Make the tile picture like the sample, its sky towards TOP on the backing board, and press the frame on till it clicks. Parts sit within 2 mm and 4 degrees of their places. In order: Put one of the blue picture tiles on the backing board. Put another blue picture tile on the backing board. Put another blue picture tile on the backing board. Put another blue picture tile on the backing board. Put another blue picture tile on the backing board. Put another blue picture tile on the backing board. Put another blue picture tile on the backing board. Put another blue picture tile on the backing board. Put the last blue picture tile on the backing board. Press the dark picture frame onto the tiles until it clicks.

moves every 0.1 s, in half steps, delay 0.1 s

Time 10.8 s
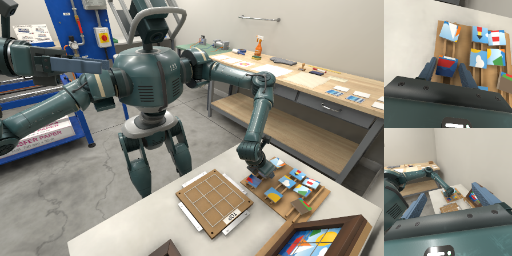C535 R456534347596516523526477406110e363586353 L578649382553578532553499415055e572575428

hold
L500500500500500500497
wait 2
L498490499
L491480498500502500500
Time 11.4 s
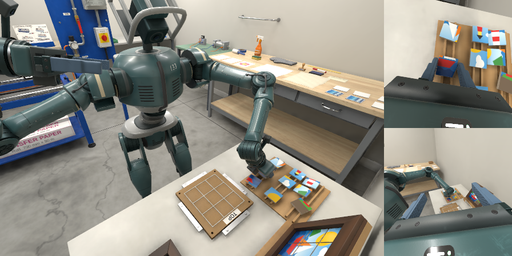C535 R456534347596516523526477406110e363586353 L578649382553579532553499415047e572575429

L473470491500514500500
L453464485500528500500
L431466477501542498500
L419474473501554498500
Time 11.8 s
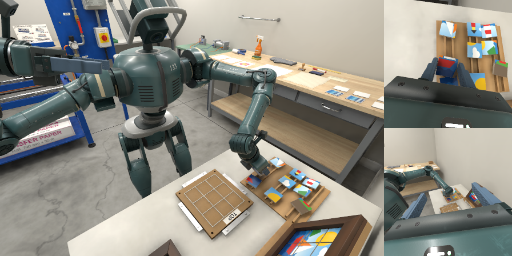C535 R456534347596516523526477406110e363586353 L570642379557579524539499408048e572572428

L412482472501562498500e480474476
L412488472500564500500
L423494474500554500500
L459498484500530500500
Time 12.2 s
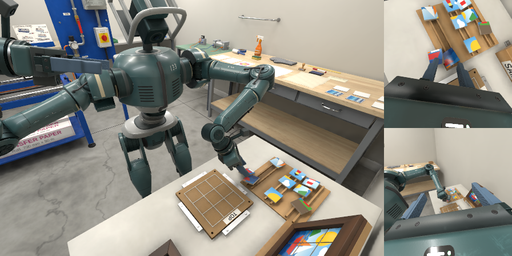C535 R456534347596516523526477406110e363586353 L551639373563578496494499400045e568567423

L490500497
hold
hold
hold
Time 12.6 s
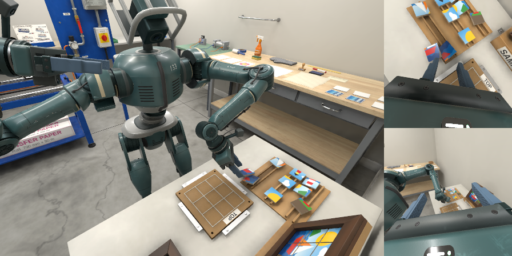C535 R456534347596516523526477406110e363586353 L548639372562578491486499401045e566566421

L502500501500506500510
L505502504500512500500
L508502506500522500500
L512504510500534500500
